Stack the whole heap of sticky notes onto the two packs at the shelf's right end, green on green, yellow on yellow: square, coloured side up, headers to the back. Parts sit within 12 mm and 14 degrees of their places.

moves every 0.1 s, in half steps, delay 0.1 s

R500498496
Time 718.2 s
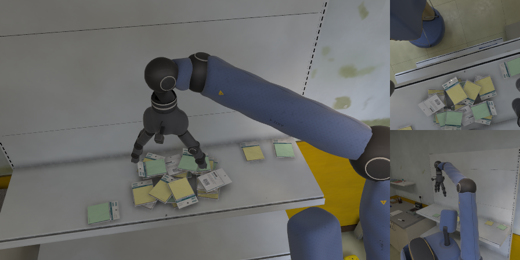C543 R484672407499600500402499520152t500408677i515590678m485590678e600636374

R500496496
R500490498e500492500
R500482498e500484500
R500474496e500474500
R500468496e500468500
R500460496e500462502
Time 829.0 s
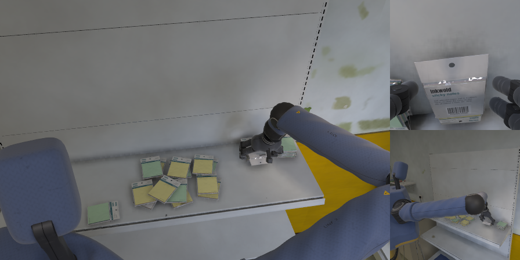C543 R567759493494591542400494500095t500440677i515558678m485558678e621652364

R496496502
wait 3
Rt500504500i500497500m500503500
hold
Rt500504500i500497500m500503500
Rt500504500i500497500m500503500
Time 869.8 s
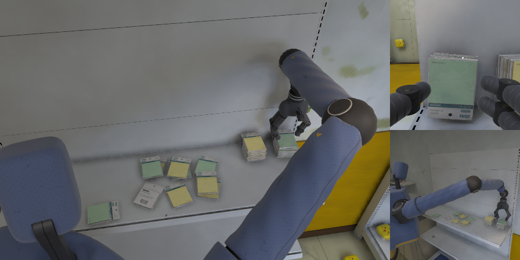C543 R597743508500600500400500493063t500457676i515542678m485542678e590635398

R434488461e510484481
R419496451500502500500
R407504446
R401510444
R394516441
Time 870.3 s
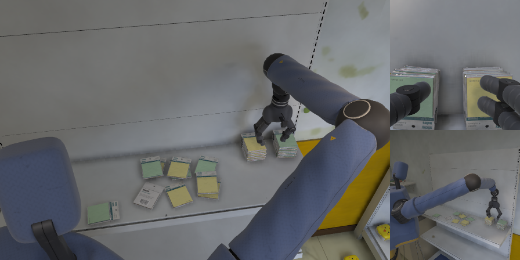C543 R578743497501600501400501494063t500456676i515542678m485542678e595630391

R390520438498502502500e509506493
R390524436e504506498
R386526436e504510502
R388528434e501514508
R390528436498502502500
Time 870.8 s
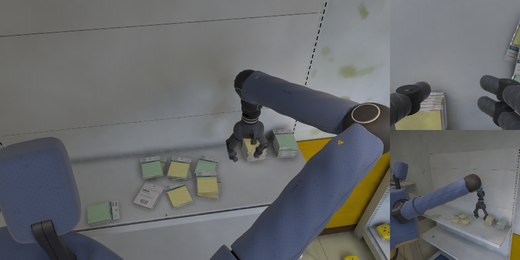C543 R549749481501600501400501495063t500457676i515542678m485542678e597630387

R394530439
R395528441
R403526446e485514525
R413524451e483508524
R426518456500502500500
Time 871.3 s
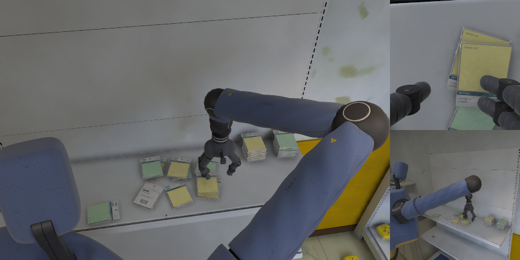C543 R523757466501600500400501496063t500457676i515542678m485542678e594633393

R445514466
R468516481
R487518493
R496516500
R498512500
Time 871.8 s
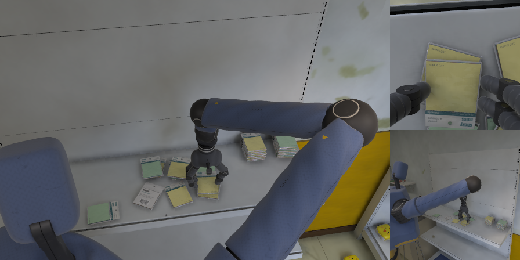C543 R513762460501600500400501497063t500457676i515542678m485542678e591635397

hold
hold
Rt500504500i500496500m500496500
Rt500512500i500488500m500488500
Rm500488500
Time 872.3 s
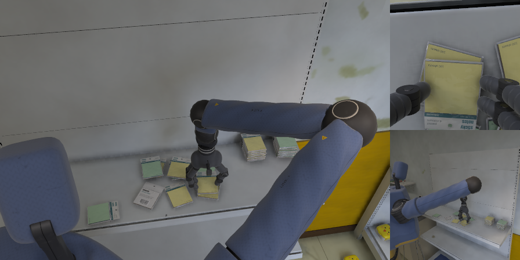C543 R513763460501600500400501497060t500458676i515540678m485540678e591636398

Rt500503500i500499500m500499500
Rt500504498i500499499m500498499
Rt500508498i500496499m500496499
Rt500511498i500493499m500493499
Rt500511498
hold
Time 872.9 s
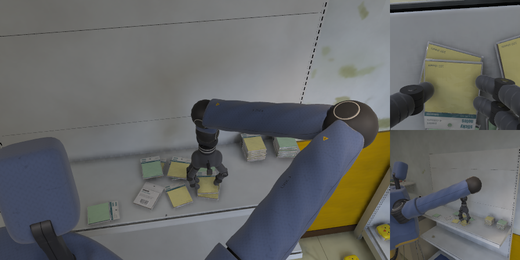C543 R513763460500600500400500497052t500461677i515536678m485536678e591636398

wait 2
R498498498
R498496498
R496490498
R496484498
R496476500
R500470502
R514464516500498500500
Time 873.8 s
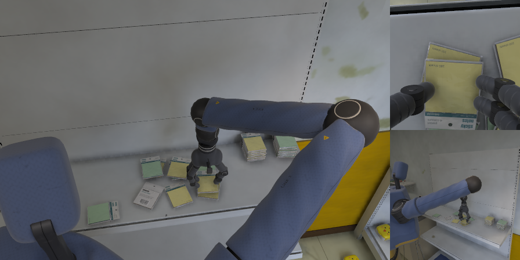C543 R513760460501600500400501497052t500462677i515536678m485536678e591635397

R533464530e506484484
R552464546500496500500e506484483
R563464557500494500500e505488486
R570466563500494500500e505492490
R573468568500494500500e500494496
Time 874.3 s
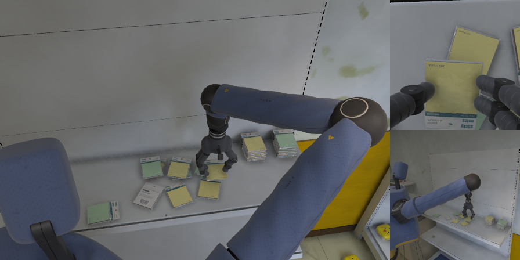C543 R524752469500600500400500494052t500462677i515536678m485536678e592630393

R579472570500494498500e496498502
R579476572502496498500e493500507
R579484570502496498500e491504513
R577492568502494498500e486508521
R572498566500494498500
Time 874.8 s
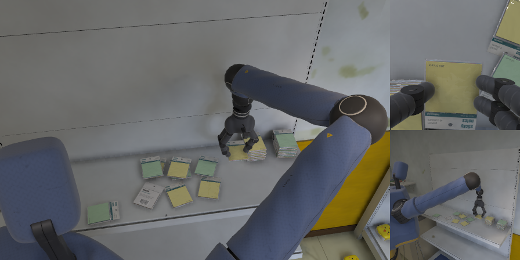C543 R546745488499600499401499489052t500462677i515536678m485536678e591629393

R566500561502494498500
R555502550502496498500
R542504537
R520506520502498498500
R503508506
